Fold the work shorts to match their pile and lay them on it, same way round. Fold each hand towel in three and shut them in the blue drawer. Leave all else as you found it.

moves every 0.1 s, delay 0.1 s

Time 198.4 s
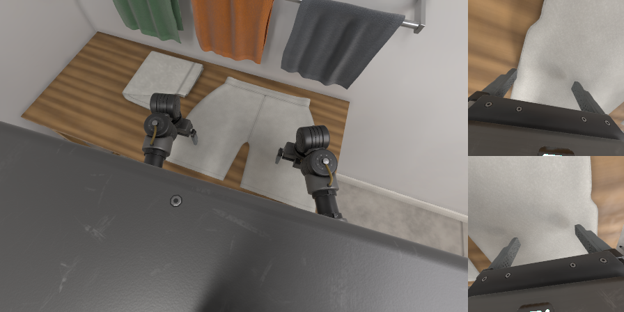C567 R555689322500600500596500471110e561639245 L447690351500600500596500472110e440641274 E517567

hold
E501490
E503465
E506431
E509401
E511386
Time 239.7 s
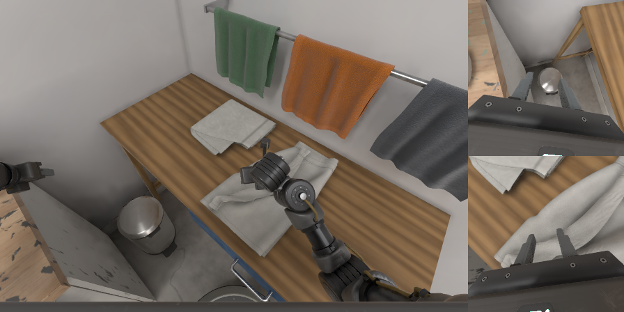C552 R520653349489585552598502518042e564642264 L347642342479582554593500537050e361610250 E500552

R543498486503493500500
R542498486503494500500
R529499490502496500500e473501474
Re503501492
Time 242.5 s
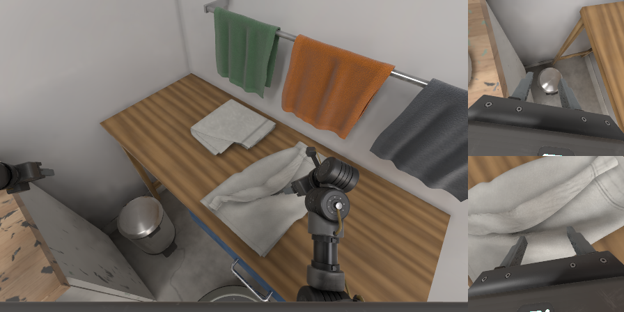C552 R554664345480592533587500550079e550643257 L347642342479582554593500537050e361610250 E500552

R503514504493496496500
R499512501495497496500
R499511500495498497500
R499511500495498497500
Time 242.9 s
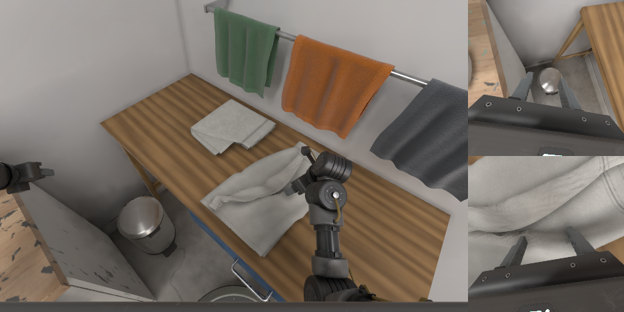C552 R555670346484596525584500554079e555643260 L347643342479582554593500537050e361610250 E500552

R499510501495498497500
R495507505497498498500
R491503508
R488500510499500499500
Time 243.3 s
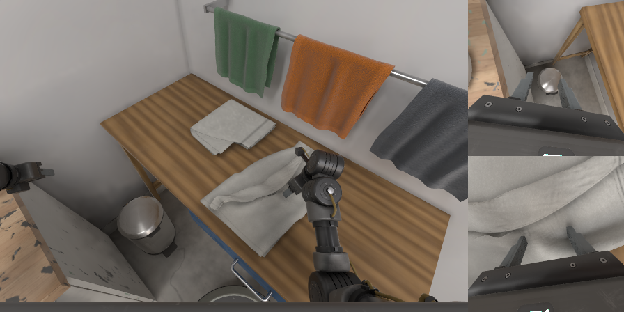C552 R553673348486597520583500556079e556642263 L347642342479582554593500537050e361610250 E500552

R487500510
R488500511
R488501511499500500500
R488500511
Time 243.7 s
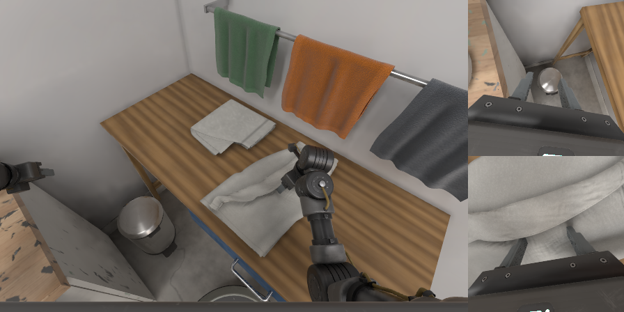C552 R548673352487598518583500556079e556641268 L347642342479582554593500537050e361610250 E500552

R488499512499500499500
R488500511
R488500511499500500500
R488501510499500500500
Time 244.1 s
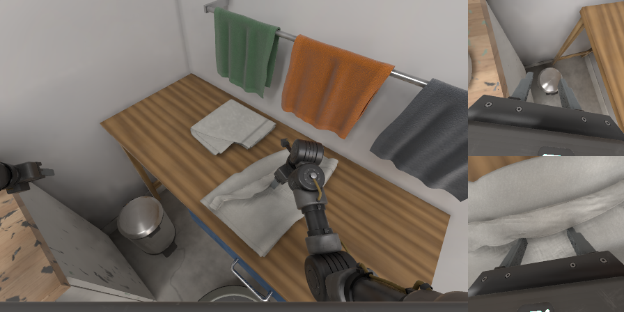C552 R543673357488598517583500556079e555639273 L347643342479582554593500537050e361610250 E500552

R488500511
R489500511499500499500
R489499511
R488500512
